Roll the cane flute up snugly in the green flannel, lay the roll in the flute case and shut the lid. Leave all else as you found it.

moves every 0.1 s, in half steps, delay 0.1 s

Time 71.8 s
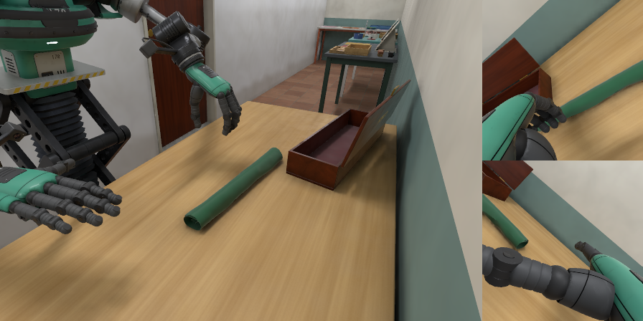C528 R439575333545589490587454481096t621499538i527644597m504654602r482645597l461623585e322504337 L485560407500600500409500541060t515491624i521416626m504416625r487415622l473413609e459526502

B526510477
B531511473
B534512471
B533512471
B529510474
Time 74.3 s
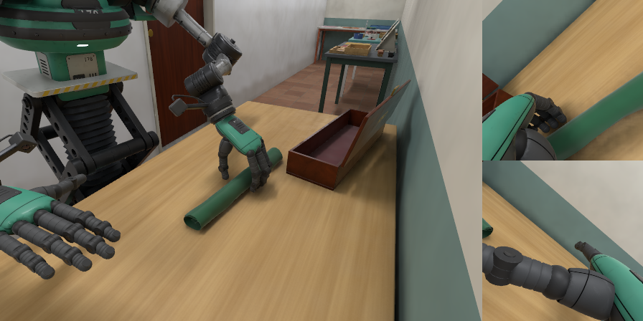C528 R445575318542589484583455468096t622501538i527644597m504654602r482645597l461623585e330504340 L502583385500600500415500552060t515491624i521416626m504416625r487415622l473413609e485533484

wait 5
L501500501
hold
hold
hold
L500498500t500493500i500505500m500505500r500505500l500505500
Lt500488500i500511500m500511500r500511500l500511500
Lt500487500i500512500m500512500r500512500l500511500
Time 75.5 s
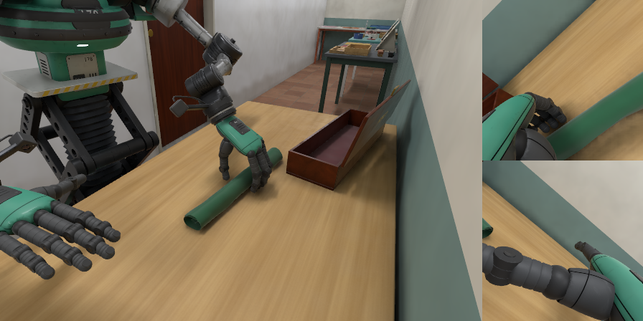C528 R445575318542589484583455468096t622501538i527644597m504654602r482645597l461623585e330504340 L502583385500600500415500552058t515490624i521416626m504417625r487416622l473414609e486533484

Lt500489500i500512500m500512500r500512499l500511500
Lt500491500i500512500m500511500r500512499l500511500
Lt500492500i500506500m500505500r500506500l500504500
Lt500497500i500505500m500505500r500505500l500505500
Lt500496499i500504499m500501500r501506500l500506500
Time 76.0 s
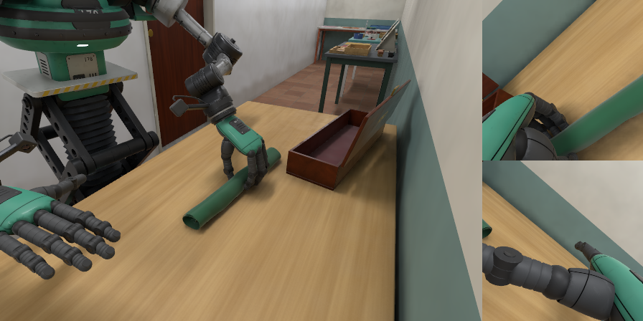C528 R445575318542589484583455468096t622501538i527644597m504654602r482645597l461623585e330504340 L502583385500600500415500552028t515476625i521433626m504433625r487433621l473431609e486533484

Lt501490497i500508498m500504499r501508500l500508500
Lt501483496i500510497m500505498
Lt501482495i500510497r500504498
Lt500482496r500506498
L500492500r500505498
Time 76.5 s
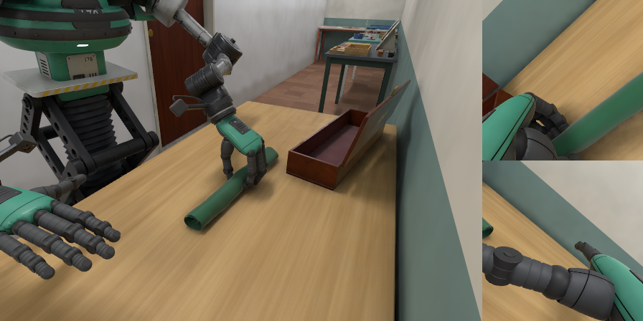C528 R445575318542589484583455468096t622500538i527644597m504654602r482645597l461623585e330504340 L502583385500600500415500552027t516477625i521435626m504435625r488436623l473439609e486533484

L500478500r500504499
L500458500
L500436500
L501416499
L503406500
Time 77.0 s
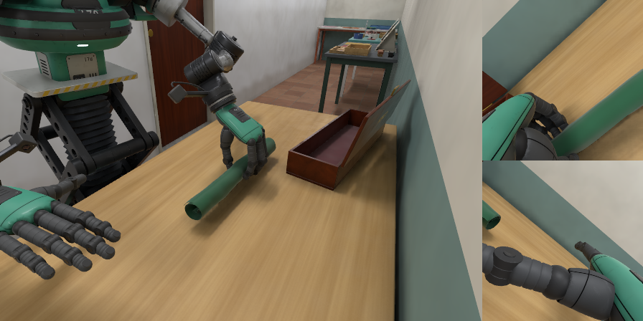C528 R445575318542589484583455468096t622500538i527644597m504654602r482645597l461623585e330504340 L502574385500600500415500552027t516477625i521435626m504435625r487437622l473439609e487531484

L520412512e523466503
L545432532500502500500e526466527
L567460547e522472549
L578484556500504500500
L584496559500504500500
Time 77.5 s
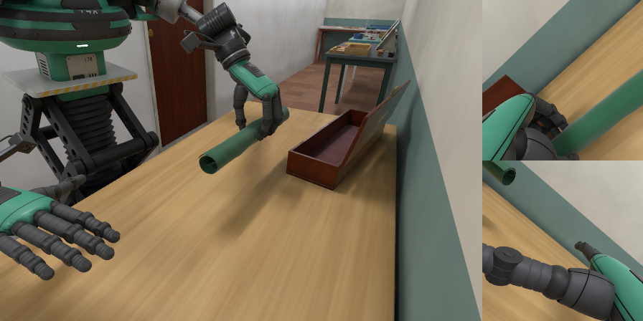C528 R445575318542589484583455468096t622500538i527644597m504654602r482645597l461623585e330504340 L510555391500600500415500553027t516477625i521435626m504435625r487437622l473439609e493523488

L583504561501504501500
L585504560
L585502560500502500500
L584502559499504499500
L582502560
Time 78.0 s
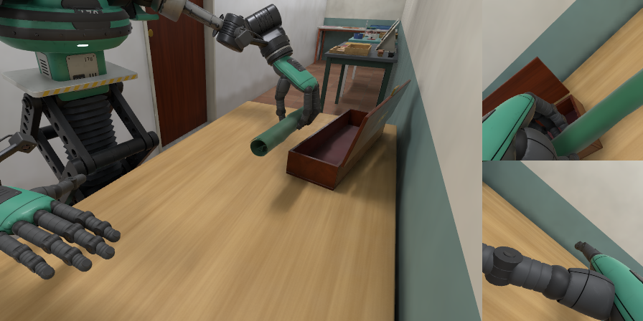C528 R445575318542589484583455468096t622500538i527644597m504654602r482645597l461623585e330504340 L533555407500600500417499556027t516477625i521435626m504435625r487437622l473439609e494519503

L582502560500502500500e502478534
L584502559500504500500
L585500560
L585500560500504497500
L578500556
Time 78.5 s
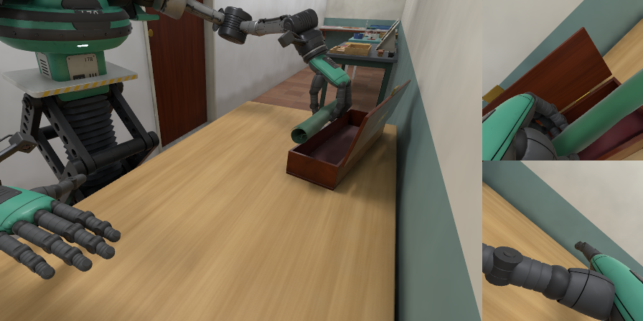C528 R445575318542589484583455468096t622500538i527644597m504654602r482645597l461623585e330504340 L556556423499600500419499559027t516477625i521435626m504435625r487437622l473439609e494514511

L570502550500502500500
L550500535
L521500516
L503498503500500497500
hold
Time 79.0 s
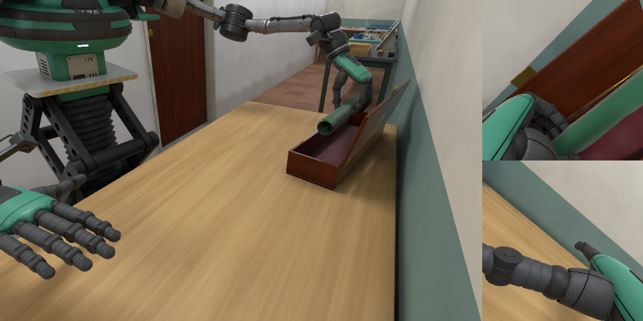C528 R445575318542589484583455468096t622500538i527644597m504654602r482645597l461623585e330504340 L571557434499600500420499561027t516477625i521435626m504435625r487437622l473439609e495512511

hold
hold
L501528504
L501558507
L500576506
